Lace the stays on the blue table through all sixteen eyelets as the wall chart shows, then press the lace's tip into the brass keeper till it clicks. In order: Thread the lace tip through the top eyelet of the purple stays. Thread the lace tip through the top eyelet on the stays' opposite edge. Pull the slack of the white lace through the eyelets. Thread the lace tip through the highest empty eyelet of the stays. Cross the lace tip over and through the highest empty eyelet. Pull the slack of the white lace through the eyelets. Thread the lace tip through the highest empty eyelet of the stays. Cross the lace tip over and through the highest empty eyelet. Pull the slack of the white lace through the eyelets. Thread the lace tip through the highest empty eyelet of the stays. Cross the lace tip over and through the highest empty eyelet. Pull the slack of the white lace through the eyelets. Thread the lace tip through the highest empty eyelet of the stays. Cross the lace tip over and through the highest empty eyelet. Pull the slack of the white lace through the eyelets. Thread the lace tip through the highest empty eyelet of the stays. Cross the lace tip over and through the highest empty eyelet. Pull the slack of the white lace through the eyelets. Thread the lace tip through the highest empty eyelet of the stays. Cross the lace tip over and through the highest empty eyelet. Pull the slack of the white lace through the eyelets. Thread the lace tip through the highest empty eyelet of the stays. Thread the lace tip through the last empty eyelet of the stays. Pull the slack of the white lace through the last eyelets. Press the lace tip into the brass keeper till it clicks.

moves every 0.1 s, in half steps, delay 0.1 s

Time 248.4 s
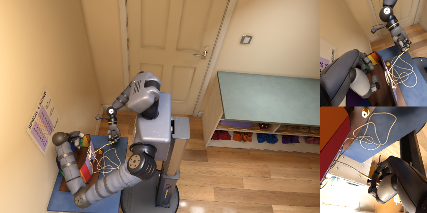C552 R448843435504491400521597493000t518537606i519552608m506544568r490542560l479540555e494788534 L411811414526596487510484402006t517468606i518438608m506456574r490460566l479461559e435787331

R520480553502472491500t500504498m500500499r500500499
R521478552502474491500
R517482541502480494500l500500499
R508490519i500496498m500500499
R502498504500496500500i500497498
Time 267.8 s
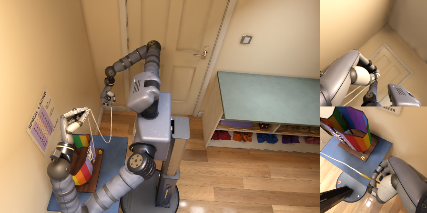C552 R446807487549576458413546482000t517538606i519552608m507544568r490542560l478540554e510734548 L447677378570489571571527435000t514457624i521450626m505453626r488453621l472451609e439767305

hold
L501498498
L501494498
L502490497
L502488497
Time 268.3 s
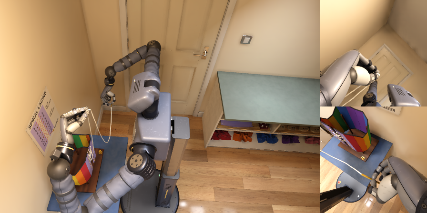C552 R446807487549576458413546482000t517538606i519552608m507544568r490542560l478540554e510734548 L447676377570489571571527435000t514457624i521450626m505453626r488453621l472451609e439767305

L502488497
L501488498
L501490498
L502490497
L502488497
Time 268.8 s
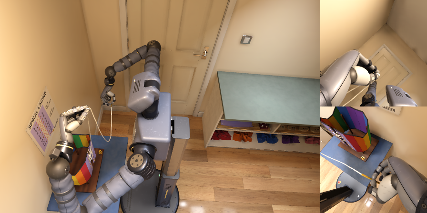C552 R446807487549576458413546482000t517538606i519552608m507544568r490542560l478540554e510734548 L447673377570489571571527435000t514457624i521450626m505453626r488453621l472451609e438764304

L502488497
L502488497
L502488497
L502488497
L502488497
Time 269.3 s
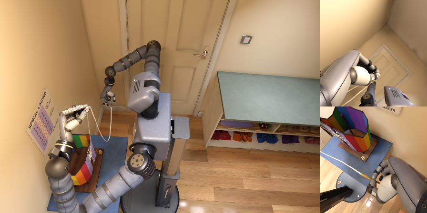C552 R446807487549576458413546482000t517538606i519552608m507544568r490542560l478540554e510734548 L448670376570489571571527435000t514457624i521450626m505453626r488453621l472451609e437761304

L502488497
L501500498
hold
hold
hold
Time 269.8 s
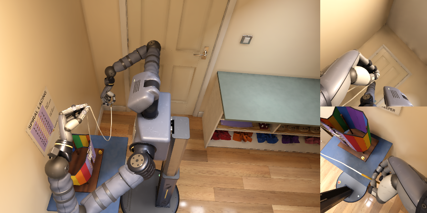C552 R446807487549576458413546482000t517538606i519552608m507544568r490542560l478540554e510734548 L448669376570488571571527435000t514457624i521450626m505453626r488453621l472451609e437760304

hold
hold
hold
R473498466502488504500 L493546499480496502500
R446498433504474508500 L484592501461494505500
R441496413502464514500 L476614499452492506500
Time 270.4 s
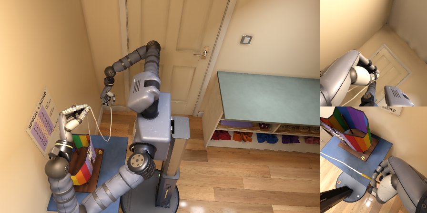C552 R444807485550577460413545479000t517538606i519552608m507544568r490542560l478540554e508737548 L448673376569493572571524434000t514457624i521450626m505453626r488453621l472451609e438761303

R453494410501460518500 L473616499449492506500
R466492410500458520500 L477614500448492508500
R475488412498456522500 L485612503450492509500
R476488413497454520500 L485612506451492508500
R475490415497454520500e412548454 L482612507449492506500
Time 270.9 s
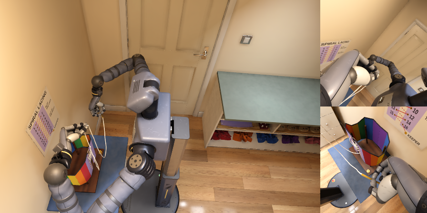C552 R432806463548585479421532448000t517538606i519552608m507544568r490542560l478540554e484761544 L441705376563530572576499434000t514457624i521450626m505453626r488453621l472451609e447764294

R471490414497456520500e412540447 L478614506449492506500
R472490412497456520500 L476614504451492508500
R473492414498456519500 L479614504451492508500
R475490415497456520500 L482612507451492508500
R475490415497456520500t501503499r500499501 L482612507453492509500
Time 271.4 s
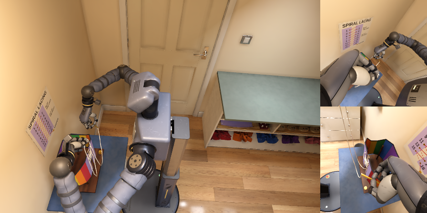C552 R424803440538592495444519419000t517538606i519552608m507544568r490542560l478540554e460773529 L436737377556562555581476446000t514457624i521450626m505453626r488453621l472451609e452763290

R475490415498456522500l501500500 L484612508456494511500
R475490415498456522500t502504498m500500499r500500499 L489614507463504515500
R475490415497456520500i501496498l501500499 L498614506474514520500
R476490413497456520500t501504498m500500498r500501498 L506612505486524525500
R478490420497458520500r500501498l500501498 L513608503496532528500
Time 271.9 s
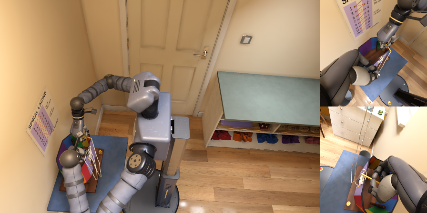C552 R416801418520598506479510403000t518538606i519552608m507544567r490541560l479540554e441775508 L432768378547584529584468455000t514457624i521450626m505453626r488453621l472451609e453767291

R488494450497474513500m500501498 L519608502501538528500
L520610503502540530500
R502500501i500497498 L519610508502540530500
Rt500503499m500499501r500500501l500500501 L519610508502540530500t502488496i499509497m500503498r500499501
Rm500499502l500499502 L519610505502540530500t502497499i500500499m499494501r499492502l498493501
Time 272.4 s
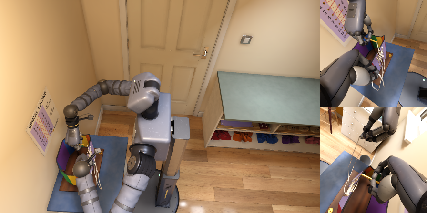C552 R413800407509599507498508400000t518538606i519552608m507545565r490542558l478541552e435775497 L435798378531594515569488429000t514457624i521449626m505453626r488453621l472451609e469777286

Rm500499502r500499502 L517612501502540530500t501516501i500486502m499479502r499481502l497482502
Rm500500502 L518612499504540531500t502524501i500474500m500470500r499472500l500471500
L518612499504540531500t501526500i500472500m500477500r501480499
L519610502502540530500t500516499i500485498m500488498r501491499
L518604503502538527500m500496499r501493499l501495499
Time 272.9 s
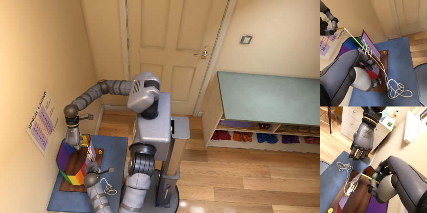C552 R413800407509599507498507400000t518538606i519552608m507544567r490541560l478540554e435775497 L439828379509599509539505408038t516478625i521426626m504425626r487427623l471423610e483782283

L510566503502524517500l501497499
L503524500
Lr500499500
hold
hold
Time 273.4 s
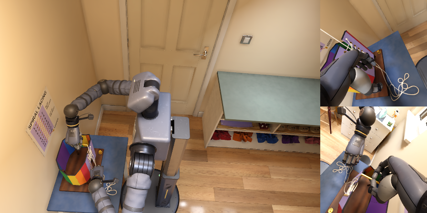C552 R413800407509599507498507400000t518538606i519552608m507544567r490541560l478540554e435775497 L441843379498599510521510403049t515485624i521421625m504421625r488420622l473418609e487784284

hold
L500496500
L503494500
hold
hold
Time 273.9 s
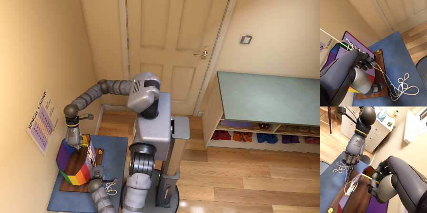C552 R413800407509599507498507400000t518538606i519552608m507544567r490541560l478540554e435775497 L441842379498599510521510403050t515486624i521421625m504421625r488420622l473418609e487784284

hold
hold
Lt500501500i500498500
Lt500506501i499492501m500511495r500506498l500502500
Lt500516501i497483501m501526480r500523488l502517498
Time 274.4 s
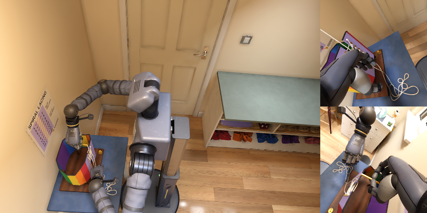C552 R413800407509599507498507400000t518538606i519552608m507544567r490541560l478540554e435775497 L442842379498599510521510403050t515486624i521421625m504421625r488420622l473418609e487784284

Lt500520500i495479499m502532462r502538465l506538483
Lt500519498i495486498m502521459r502529455l506539461
Li497491498m501508473r502513461l503522457
Ll501504475
Lm500500496l500500491
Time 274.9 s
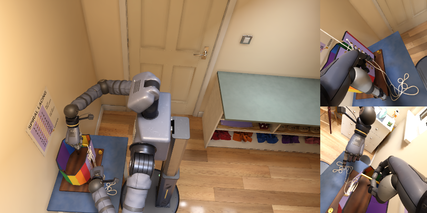C552 R413800407509599507498507400000t518538606i519552608m507544567r490541560l478540554e435775497 L442842379498599510521510403069t515510624i515396624m506456578r490460574l479463571e487784284

Lm500500498r500500498l501500498
L498492503501490493500t500492501i500508501l500499496
L497478508500474480500t500489501i500512501
L496468512500462470500t500487500i500511500
L495464514500458467500t500489496i500506498
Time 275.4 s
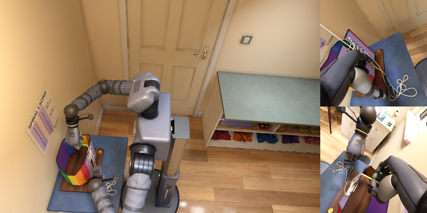C552 R413800407509599507498507400000t518538606i519552608m507544567r490541560l478540554e435775497 L442840380504599510530509405059t515504624i515405627m506456574r490460566l479461560e486785284

L495464514501456466500t500489490i500508488
L496466512501456466500t501488484i501511482
L496466512501458466500t501490487i501510485
L496466512501458466500t501488492i501510493
L496466512501456466500t501490497i501510499
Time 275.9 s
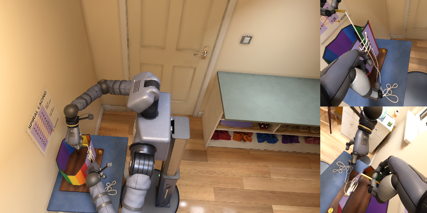C552 R413800407509599507498507400000t518538606i519552608m507544567r490541560l478540554e435775497 L441830383529594518565494424031t516485609i516422609m506456574r490460566l478461560e484789288

L497466510501456466500t501488499i501512500
L497466510501458466500i501505500
L497466510501458466500i500505500
L499468512501458466500t500497500i500504500
L499468512501456466500t499505499i500503499
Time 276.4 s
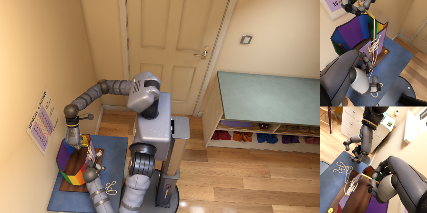C552 R413800407509599507498507400000t518538606i519552608m507544567r490541560l478540554e435775497 L441821387547581535584471455009t517470607i517435608m506456574r490460566l478461560e480792291

L498468509501456466500t500502500i500502500
L498466509501458466500t500502500i500501500
L500468510501458466500t501497499i501504499m500500499r500500499l501500499
L499468512501458466500t500499500i500501500m501500500r500500499l501500500
L497472510506460466500t500498499i500502499m500500499l500500499e492516519
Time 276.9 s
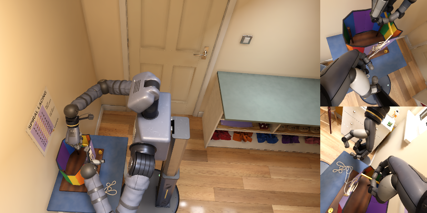C552 R413800407509599507498507400000t518538606i519552608m507544567r490541560l478540554e435775497 L441812390552565556582444488009t517471606i518438608m506457574r490460566l479461559e476795295

L494478511513462467500t500498500i500498500m500500501r500500501l500500501
L490486510520464468500
L484492511526466470500t500499501
L480498510532468472500
L480500510535468474500
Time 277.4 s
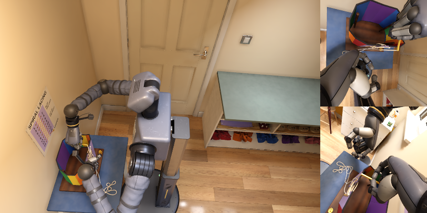C552 R413800407509599507498507400000t518538606i519552608m507544567r490541560l478540554e435775497 L438806394545540580562422504006t517468606i518438608m506457574r490460566l479461560e479799298

L479502511535468474500
L480500512536468473500
L481500515536468473500
L482502514535468474500
L482502514535466474500
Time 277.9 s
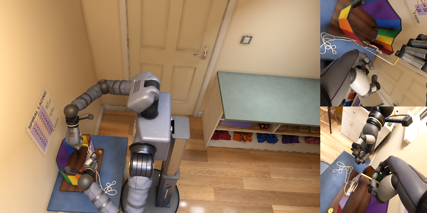C552 R413800407509599507498507400000t518538606i519552608m507544567r490541560l478540554e435775497 L432804398524502597541409491006t517468607i518438608m506457574r490460566l479461560e492805301

L481500515536466473500
L482500517536468473500
L484500518536468473500
L482500519535468474500
L482498519535468474500e549528564
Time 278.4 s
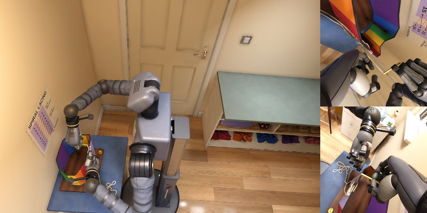C552 R413800407509599507498507400000t518538606i519552608m507544567r490541560l478540554e435775497 L426803402490467594523407470006t517468607i518438608m506457574r490460566l479461560e506813312

L486498515527476478500e540520553
L495500506513488490500e520508526
L499500502
hold
L498500499500500500500
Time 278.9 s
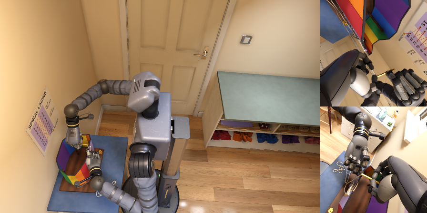C552 R413800407509599507498507400000t518538606i519552608m507544567r490541560l478540554e435775497 L422802404469453583517412457006t517468607i518438608m506457574r490460566l479461560e514817321

L500500500
hold
hold
hold
L499492512499500494500
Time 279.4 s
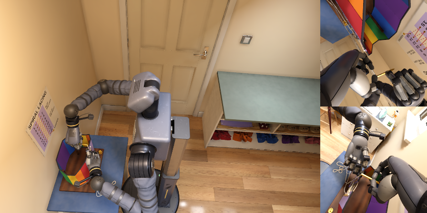C552 R413800407509599507498507400000t518538606i519552608m507544567r490541560l478540554e435775497 L422802404469453583517412457006t517468607i518438608m506457574r490460566l479461560e514817321

L494484524500502490500
L492482527499502492500
L493486522
L495492514
L499496504
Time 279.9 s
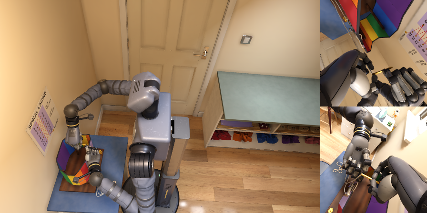C552 R413800407509599507498507400000t518538606i519552608m507544567r490541560l478540554e435775497 L420799409468456584512410457006t517468607i518438608m506457574r490460566l479461560e509818324

hold
Lt500496500i500504500
Lt500495500
Li500505500
Li500505500
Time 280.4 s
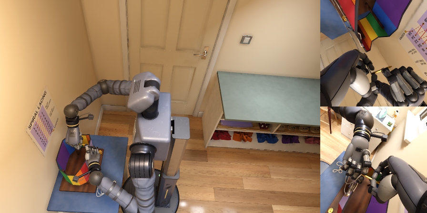C552 R413800407509599507498507400000t518538606i519552608m507544567r490541560l478540554e435775497 L420799410468456584512411457002t517465607i518440608m506457574r490460566l479461560e508819324

Li501505500
Lt500499500i501505500
L500500500t500502500i501505500
Lt500500499i500501499l500500499
Lt500496498i500504498m500500498r500500498l500500498
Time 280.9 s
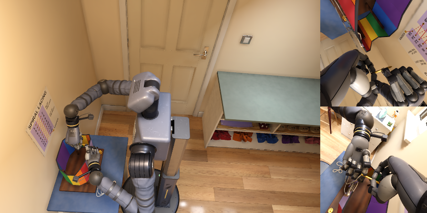C552 R413800407509599507498507400000t518538606i519552608m507544567r490541560l478540554e435775497 L420799410468456584512410457000t517464607i519447608m506457574r490460566l479461560e508819324

Lm500500497r500500497l501500497
Lm500500497r500500497
Lt501496498m500500497r500500497l501500497
Lm500500497r500500497
Lm500500497r500500497l500500498
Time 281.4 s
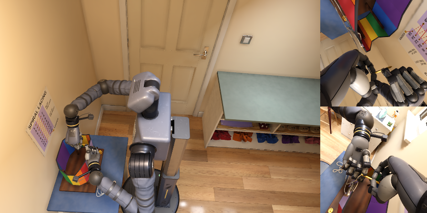C552 R413800407509599507498507400000t518538606i519552608m507544567r490541560l478540554e435775497 L420799410468456584512410457000t517463606i519448608m507456571r490460563l479461557e508819324

Lm500500497r500499497l500499498
hold
Lm500499498l500499499
hold
L500502500m500500499r499499499l500499499
hold
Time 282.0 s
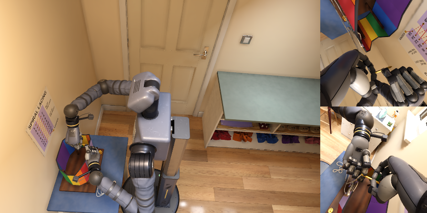C552 R413800407509599507498507400000t518538606i519552608m507544567r490541560l478540554e435775497 L420799410468456584512410457000t518463606i519448608m507455566r490459559l479459553e508819324

hold
hold
Rt499502499i500498499l501500501
Rt500501499i500499499
Rt500499500i500501500l500500499
Rt501498500i500502500l499500499
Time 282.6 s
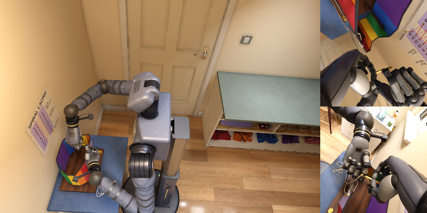C552 R413800407509599507498507400000t518538606i519552608m507544567r490541560l479540555e435775497 L420799410468456584512410457000t518463606i519448608m507456566r490459558l478459553e508819324

Rt500496500i499503500
Rt500495500i499504500
Rt500494500i499509500m500500502r500500502l501500502 Li501503498
Rt500498500r500499503l501499503
Ri500504499m499500502r500498503
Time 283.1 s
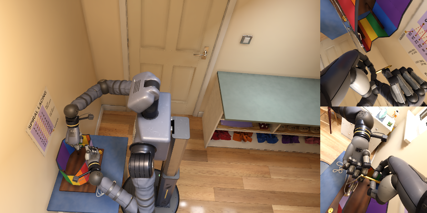C552 R413800407509599507498507400004t518532606i518558608m507544568r490541560l478540554e435775497 L420799410468456584512410457000t518462606i519448608m507456566r490459558l478459553e508819324

Rm499500505r500499503l501499503
hold
R500494500m500500502r500500502 L503500500
R500490500m500500501r500500502l500500501 L507502498498500499500
R501486498 L518506493491500498500
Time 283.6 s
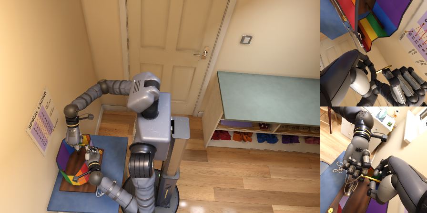C552 R413800407509599507498507400006t518532606i518562608m506544573r490540565l479539558e435775497 L420799410468456584512410457000t518462606i520448608m507456566r490459558l478459553e509819324

R501484498 L533510490484500498500
R501484498 L548522487478502498500
R502488501 L557538486474502498500
R500494503 L548564487478502498500
R498502506498500499500 L532586492486502499500
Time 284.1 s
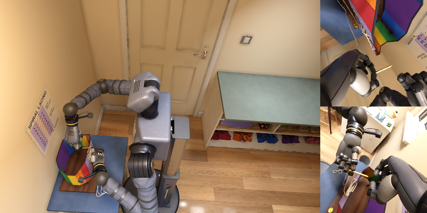C552 R413796407509599507498507400006t518532606i518562608m506544574r490540566l479539559e434773497 L430805407467470590510405471000t518462606i520448608m507456566r490459558l478459553e516815318

R497514508497502500500 L515608497
R495524509496502502500 L506618499497500498500
R499530507497500508500 L503622500498500499500
R502532504499500512500 L503618500
R504532501500500513500 L500604500
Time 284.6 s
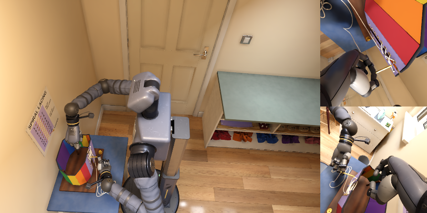C552 R412800408507600505497505400006t518532606i518562608m506544574r490540566l479539559e437776499 L434833406468476592509403477000t518462606i520448608m507456566r490459558l478459553e522813318

R504532498499500514500 L497586500
R504534498499500514500 L494564501
R504532498499500514500 L493548499
R503522500 L494528501
hold
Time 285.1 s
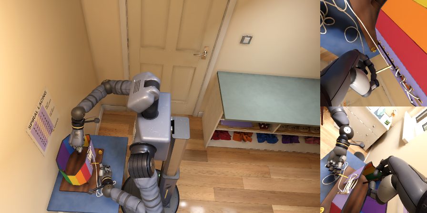C552 R413809408494600504497504400006t518532606i518562608m506544574r490540566l479539559e440780502 L433854406468476592509403477000t518462606i520448608m507456566r490459558l478459553e520816323

hold
hold
hold
hold
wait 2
R486546495502500484500 L500500500500500497500
